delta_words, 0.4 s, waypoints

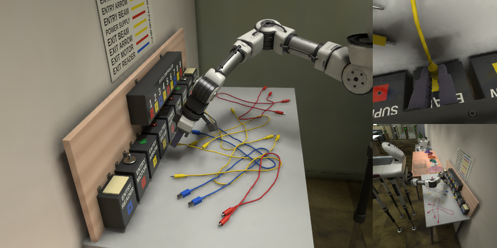R -84 588 992, -49 86 12, -22 1 -97, 11. Base. Camera 643, -4 47 88, 100 8 0

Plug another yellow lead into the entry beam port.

R left 7 away 1 tipaway 0 close 11 B500500500
